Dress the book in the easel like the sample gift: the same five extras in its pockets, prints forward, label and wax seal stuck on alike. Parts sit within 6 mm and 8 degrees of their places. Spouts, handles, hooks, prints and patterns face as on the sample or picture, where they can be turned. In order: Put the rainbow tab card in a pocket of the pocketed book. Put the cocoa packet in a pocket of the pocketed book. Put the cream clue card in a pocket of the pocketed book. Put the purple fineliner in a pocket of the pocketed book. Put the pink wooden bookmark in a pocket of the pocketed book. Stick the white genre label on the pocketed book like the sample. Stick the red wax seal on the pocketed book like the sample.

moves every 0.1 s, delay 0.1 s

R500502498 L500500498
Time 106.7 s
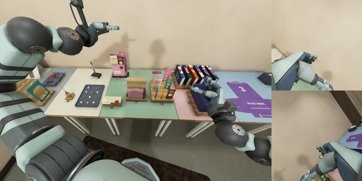C548 R569571322449501586586495551081t513490603i518589604m503590605r489590602e603528237 L474530364581508558559490420081t513510603i518411604m503411605r489410602e396549295

B501498504
B504492514
L501501499 B508483527
B513475540
B517469551
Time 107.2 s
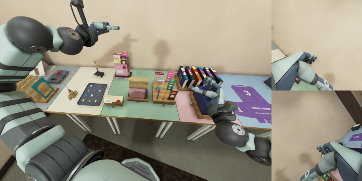C548 R569571322449501586586495551081t513490603i518589604m503590605r489590602e603528236 L475530364581508558558489420081t513510603i518411604m503411605r489410602e398548297

B520464560
B521460567
B523457572
B524456574
B524457573
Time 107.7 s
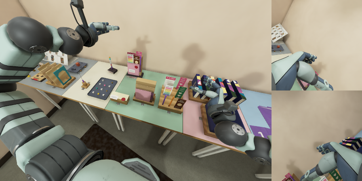C548 R569571323449501586586495551081t513490603i518589604m503590605r489590602e600528234 L474530364581508558559490420081t513510603i518411604m503411605r489410602e396549298

B523460569
B521463562
B517467554
B514473545
B510481533
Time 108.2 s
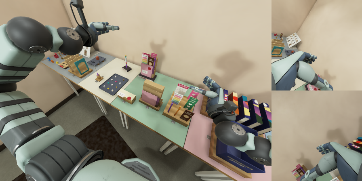C548 R569571322448501586586496551081t513490603i518589604m503590605r489590602e600528235 L474530364581508558559490420081t513510603i518411604m503411605r489410602e395548296

B506489519
hold
hold
hold
hold
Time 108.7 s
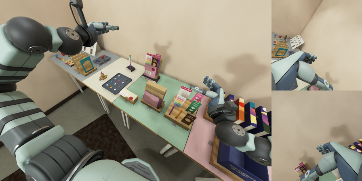C548 R569571322449501586586495551081t513490603i518589604m503590605r489590602e603528237 L474530364581508558559490420081t513510603i518411604m503411605r489410602e396549295

hold
hold
hold
Ri501500500r500489501
Rm501500500r500467495
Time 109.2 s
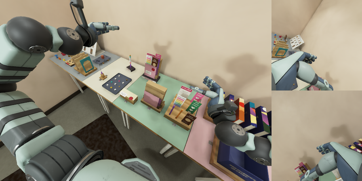C548 R569571322449501586586495551081t513490603i518589604m503590605r489589602e602528237 L474530364581508558559490420081t513510603i518411604m503411605r489410602e396548295

Ri502500500m502500500r501449473
Rr502458459 L500500498
Rr502480461
Rr501496478
Rr500500492
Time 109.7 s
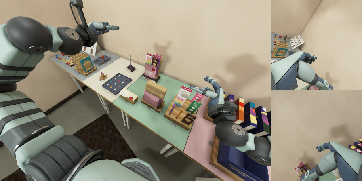C548 R569571322449501586586495551081t513490603i520589604m505590605r491534560e602528237 L474530364581508558559490420081t513510603i518411604m503411605r489410602e396548295

Rt500501500i500497501m500499500
R500504499499499499500t500504501i500493501m500496500r500500499
R501507501497498497500t500507501i500490501m500493500
R502512505495497495500t500509501i500490500m500490500
R504518509492496492500t500510500i500490500m500489500
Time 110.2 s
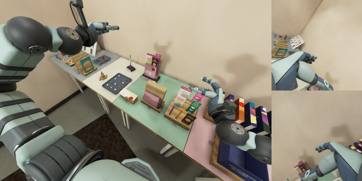C548 R569573323447505585584494553075t513495604i520580606m505584605r491534556e601526237 L474530364581508558559490420081t513510603i518411604m503411605r489410602e396549295

R505522512489494490500t500511500i500490500m500489500
R506523514487494489500t500511500i500490500m500489500
R506524514487494489500t500511500i500489500m500489500
R506524514487493489500t500511500i500490500m500489500
R506525515487493489500t500510500i500495500m500495500
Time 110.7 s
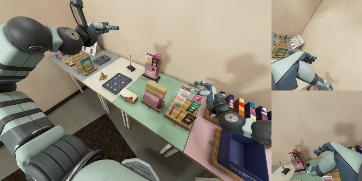C548 R572585331442533574576492564041t513511605i520563606m505567605r491534555e590519241 L474530364581508558559490420081t513510603i518411604m503411605r489410602e396548295

R505524515488493488500t500503500i500497500m500495500
R505524515488493488500t500503500m500496500
R505524515487494489500i500497500m500499500
R505524515487494489500t500499500i500499500m500499500
R504524515488493488500t500501500
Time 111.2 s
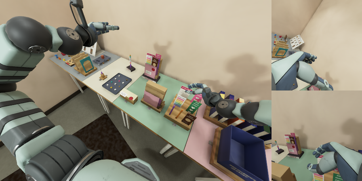C548 R575599339443562555566493575028t513518605i520558606m505560605r491534555e582519250 L474530364581508558559490420081t513510603i518411604m503411605r489410602e396548295

R504526515488493488500t500502500m500498500
R505528515488494489500m500499500
R504530513489495491500
R503531509492496492500
R502529505495497495500
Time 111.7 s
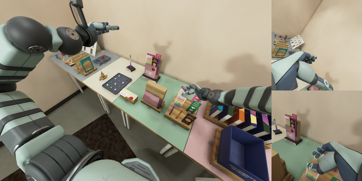C548 R578615347453582532555499583026t513520605i520558606m505559605r491534555e575526262 L474530364581508558559490420081t513510603i518411604m503411605r489410602e396548295

R501524502498498498500
R501515499
R501506498500500500500
hold
hold
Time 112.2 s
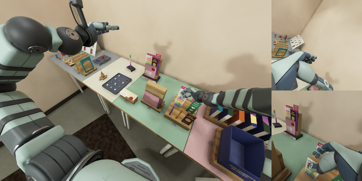C548 R578623348455585528553500585026t513520605i520558606m505559605r491534555e575532268 L474530364581508558559490420081t513510603i518411604m503411605r489410602e396548294

hold
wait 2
R501501498
hold
hold
R502506498
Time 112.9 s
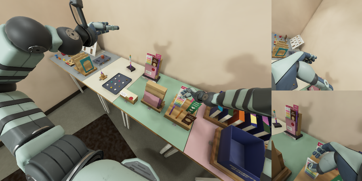C548 R578623348455585528553500585026t513520605i520558606m505559605r491534555e575532268 L474530364581508558559490420081t513510603i518411604m503411605r489410602e396548295

R504511497
R506513497
R505511498
R503507498
R501503498
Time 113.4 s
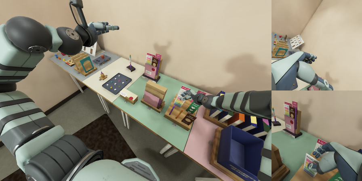C548 R580628347455585528553500585026t513520605i520558606m505559605r491534555e577536269 L474530364581508558559490420081t513510603i518411604m503411605r489410602e396548294

hold
hold
Rt500506500i498498500m499497500
Rt500507500i499495499m499495499
Rt500507500i499495499
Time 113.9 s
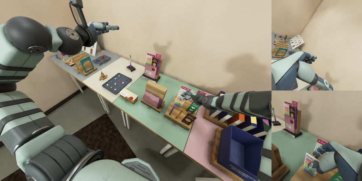C548 R580629347455585528553500585022t513523605i519557606m505557605r491534555e577536270 L474530364581508558559490420081t513510603i518411604m503411605r489410602e396549295

Rt501508499i500495499m499495498
Rt501508499i500495499m499495498
Rt501508498i500495498m500495498
Rt501508498i499495498m500495498
Rt501508498i499495498m500496498
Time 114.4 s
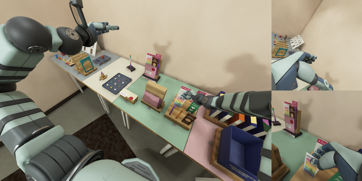C548 R580629347455585528553500585003t514534603i518549603m504549603r491534555e577536270 L474530364581508558559490420081t513510603i518411604m503411605r489410602e396548295

Rt501508498m500496498
Rt500509497i500495498m500495497
Rt500511496
Rt500512495
R500499499
R500490499
R501479499
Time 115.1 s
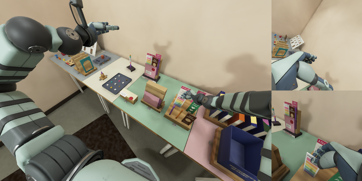C548 R580628347455585528553500585000t514536603i518549603m503548601r491534555e577536270 L474530364581508558559490420081t513510603i518411604m503411605r489410602e396548294

R501473498e491482490
R500470497
R497465496501500500500
R493461494502499501500
R489458491502499502500
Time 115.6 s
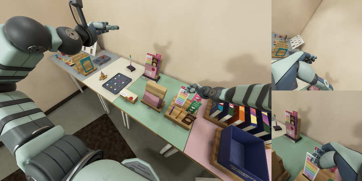C548 R579611347455584529553499585000t514536603i518549603m503548601r491534555e573526263 L474530364581508558559490420081t513510603i518411604m503411605r489410602e396548294

R486456488503499502500
R481457486504498502500
R476461483503498502500
R469474477502499502500
R462487474
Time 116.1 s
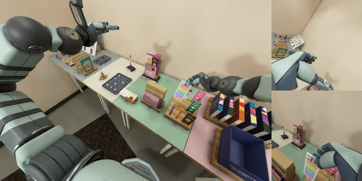C548 R568588340451581533551496586000t514536603i518549603m503548601r491534555e566512249 L474530364581508558559490420081t513510603i518411604m503411605r489410602e396548295

R457497480
R456502489500499501500
R458504506501499502500
R462504520e487506515
R465504528501500502500e500509519
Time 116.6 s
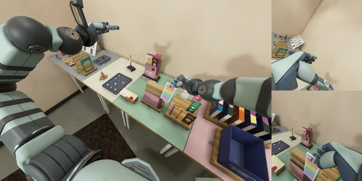C548 R545587336449579533551496586000t514536603i518549603m503547601r491534555e552507244 L474530364581508558559490420081t513510603i518411604m503411605r489410602e397548295

R467503530502500502500e504512521
R469502527502500502500e504513522
R472501523502500502500e504513521
R479501517e501511516
R487502510
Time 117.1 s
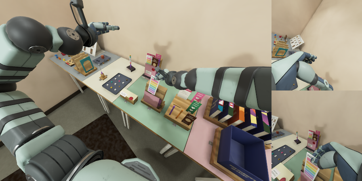C548 R528588351447577535551496586000t514536603i518549603m503547601r491534555e553514254 L474530364581508558559490420081t513510603i518411604m503411605r489410602e397548295

R495501504
hold
hold
hold
R503503503501499501500
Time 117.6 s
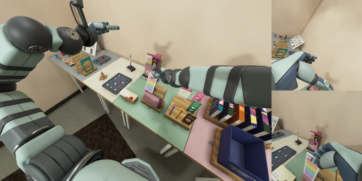C548 R526588354447577535551495586000t514536603i518549603m503547601r491534555e552515257 L474530364581508558559490420081t513510603i518411604m503411605r489410602e397548295

R504507507501498502500
R504509506
R503509502
R502508499
R502507497
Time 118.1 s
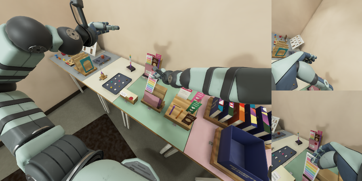C548 R527592356445576535549496587000t514536603i518549603m503547601r491534555e554518260 L474530364581508558559490420081t513510603i518411604m503411605r489410602e396548294

R502507497
R503507497
R502507498499500500500
R499509500499500499500
R495512502498500496500
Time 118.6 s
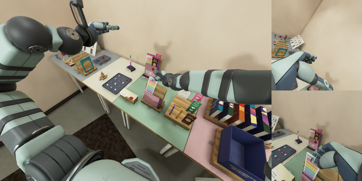C548 R528595356445576534549496587000t514536603i518549603m503547601r491534555e555519262 L474530364581508558559490420081t513510603i518411604m503411605r489410602e396548295

R491513503497500495500e491508509
R490513503497500495500e497509510
R493514503498500495500e500510510
R497515501499500497500e504511509
R499515499e504509508
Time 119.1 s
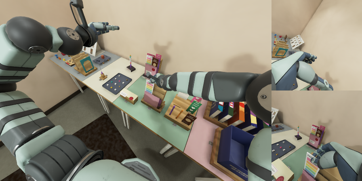C548 R524603358452582530548496587000t514536603i518549603m503547601r491534555e552524266 L474530364581508558559490420081t513510603i518411604m503411605r489410602e397548295

R501509498e501505504
Re500501501
hold
hold
R500505499t499498501i501505502m502506504
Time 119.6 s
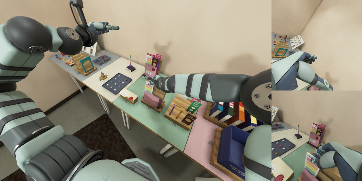C548 R524606358452582530549496587000t514536603i518549603m503547601r491534555e553526268 L474530364581508558559490420081t513510603i518411604m503411605r489410602e397548295

R500508499t500505498i501502501m502504503r500500499
R501508499t500511495i500498499m502499500r500500497
R501505498t501511495i500494498e505504503
Rt501508497r500500498e505503502
Rt501509496i499493498m499496498r500500498
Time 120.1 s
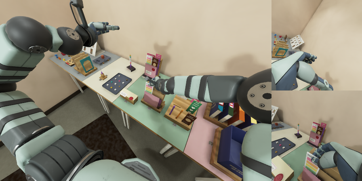C548 R523609358452582530549496587000t514539602i519552604m505551603r491534553e554528270 L474530364581508558559490420081t513510603i518411604m503411605r489410602e397548295

Rm499496499r500500498
Rr500500498
R501499499t501507497i500495498m500497499
R503490497500500499500t500502499i500498499m500499499r500500501
R508480493t500499500i500501500m500501500
R518479485499501499500
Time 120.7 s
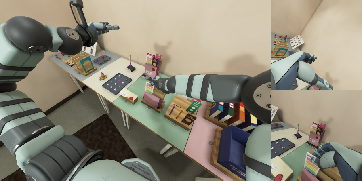C548 R524606357453583530549496587001t514537603i519551604m505551604r492534551e555527269 L474530364581508558559490420081t513510603i518411604m503411605r489410602e397548294

R529484478498501498500i500501500m500501500
R537492473498501498500t500499500i500501500m500502500
R540499470498501499500t500495500i500504500m500504500
R541503469498501499500t499487501i500508501m500508501r500500502
R540506470498501498500t499487501r500500503
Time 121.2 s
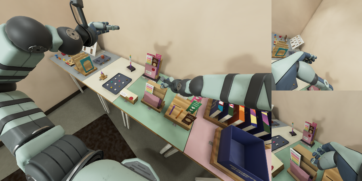C548 R542601345455585529550497586008t514534603i519555604m505554604r491534552e565518258 L474530364581508558558490420081t513510603i518411604m503411605r489410602e397548295

R540509471t499490501i501504501m500503501r500500503
R539513471499501499500t500494501i501500501
R538517471498501498500i500498500m500498500
R538520472498501498500
R537521472498501499500
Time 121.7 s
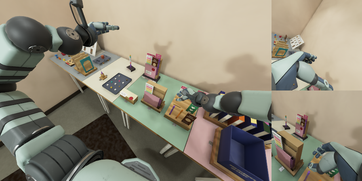C548 R563607329459587527552498586025t513521604i520559605m505558605r491534555e579516248 L474530364581508558558490420081t513510603i518411604m503411605r489410602e396548295

R537523473498501499500
R535524474499501498500m501500500
R532524476499501498500
R524525482
R515527488
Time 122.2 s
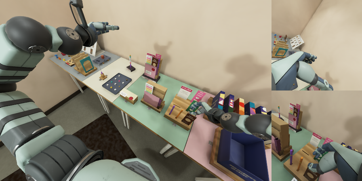C548 R581620316461589525553499585025t513521605i520558605m506558605r491534555e594522241 L474530364581508558559490420081t513510603i518411604m503411605r489410602e396549295

R508525493499500500500
R503520497
R500511499
R500504499
hold
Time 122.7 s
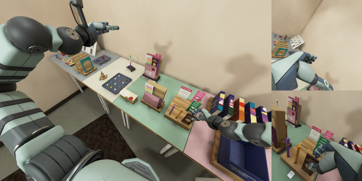C548 R584630313461589524553500585025t513521605i520558605m506558605r491534555e601530243 L474530364581508558559490420081t513510603i518411604m503411605r489410602e396548295

hold
Rt500506500i498498500m499498500
Rt500507500i499495499m499495498
Rt500507500m499495498
Rt501508499i500495499m499495498
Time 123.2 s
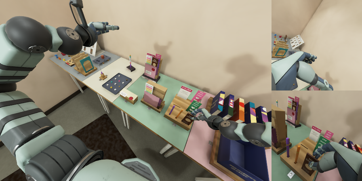C548 R584630313461589524553500585016t513526605i518555605m505554604r491534555e601530243 L474530364581508558559490420081t513510603i518411604m503411605r489410602e396548295

Rt501508499i500495499m499496499
Rt501509498m499496499
Rt501508498i500496499m499496499
Rt501509497i499495498m500496498
Rt501510496m500496498
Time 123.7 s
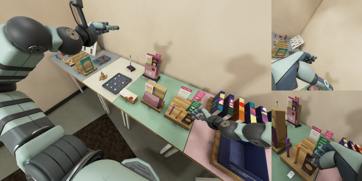C548 R584630313461589524553500585002t514535604i519550604m503549602r491534555e601530243 L474530364581508558559490420081t513510603i518411604m503411605r489410602e396548295

Rt501511496m500496498
hold
Rt500512495
R500499499
R500490499
R500479498
R500472498
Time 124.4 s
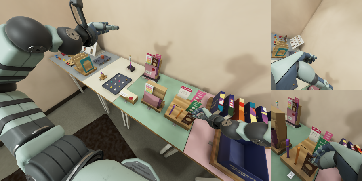C548 R584627313461589524553500585000t514536603i518550603m503549602r491534555e600528242 L474530364581508558559490420081t513510603i518411604m503411605r489410602e396548295

R498470498501500500500
R491468496503499501500
R484467495505498503500
R475468502505498504500
R467471511504498503500
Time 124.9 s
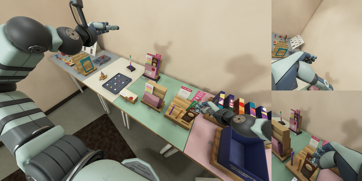C548 R577607313457586529552497586000t514537603i518550603m503549602r491534555e593517231 L474530364581508558559490420081t513510603i518411604m503411605r489410602e396549295

R463473520
R463475525500499501500
R463476527
R464478527501500501500
R464483527
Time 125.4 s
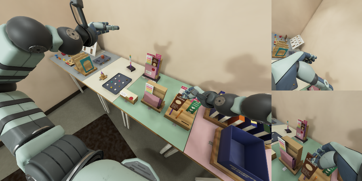C548 R559594325456585529550497586000t514537603i518550604m503549602r491534555e579510236 L474530364581508558559490420081t513510603i518411604m503411605r489410602e396548295

R465489529502500502500
R467495530502500503500
R470499529502500503500
R478501523502500502500
R485501515502500501500
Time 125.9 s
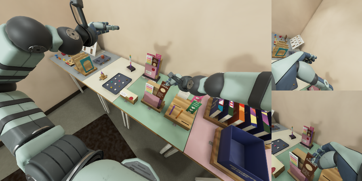C548 R541590342453582532551496586000t514537603i518550604m503549602r491534555e566511248 L474530364581508558559490420081t513510603i518411604m503411605r489410602e397548295

R493501506502500501500
hold
hold
hold
R502502501501499499500
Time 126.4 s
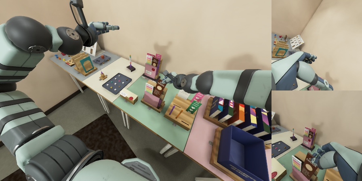C548 R538590345452581533551495586000t514537603i518550604m503549602r491534555e563513252 L474530364581508558559490420081t513510603i518411604m503411605r489410602e396548295

R504504503501498498500
R503506503501499498500
R501507501
R500508500
R501508499
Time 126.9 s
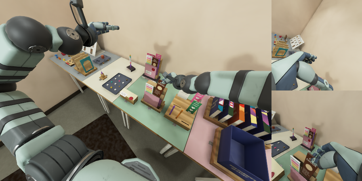C548 R539592347454582533549493587000t514537603i518550604m503549602r491534555e563514253 L474530364581508558559490420081t513510603i518411604m503411605r489410602e396548295

R502507497
R503506497
R502507498500499499500
R499509499499499498500
R495511501498500496500
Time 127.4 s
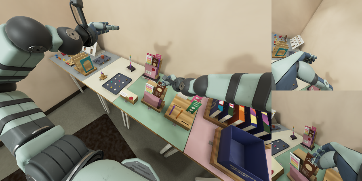C548 R540596346454583533549492587000t514537603i518550604m503549602r491534555e563516255 L474530364581508558559490420081t513510603i518411604m503411605r489410602e396548295

R492512503497501495500
R490513504497501494500
R491514503498500495500
R495515501499500497500
R499514500
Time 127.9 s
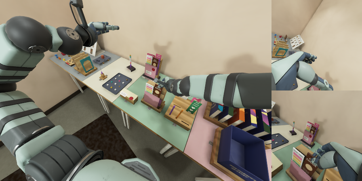C548 R536603349462588529549492587000t514537603i518550604m503549602r491534555e556518260 L474530364581508558559490420081t513510603i518411604m503411605r489410602e397548295

R501509498500500499500
R500503498
hold
hold
R501505498t499498501i502505502m502506503
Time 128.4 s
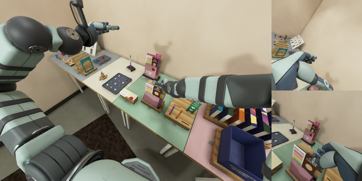C548 R535606349463588529548492587000t514537603i518550604m503549602r491534555e554520262 L474530364581508558559490420081t513510603i518411604m503411605r489410602e397548295

R501508498t500504499i502501501m502503502r500500499
R501508499t501510496i501497499m502498500r500500497
R501506499t501512495i499493498
Rt501509496i499493498m500495499
Rt500508497i499494498m500496499r500500498
